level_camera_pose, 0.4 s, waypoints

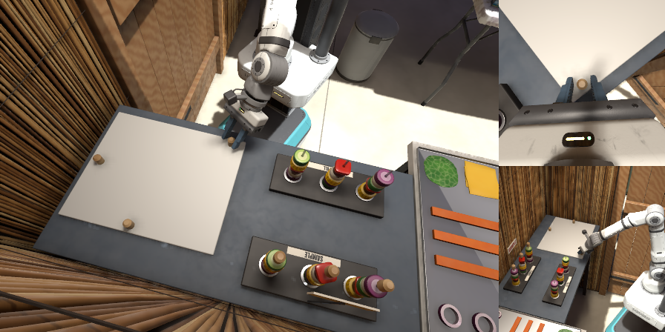R -13 630 398, -40 85 -36, -67 0 74, 33. Camera 665, 6 89 45, 100 -6 0
R497658350460585464433500574033

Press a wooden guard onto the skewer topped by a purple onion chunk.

R497659350460585464433500574033
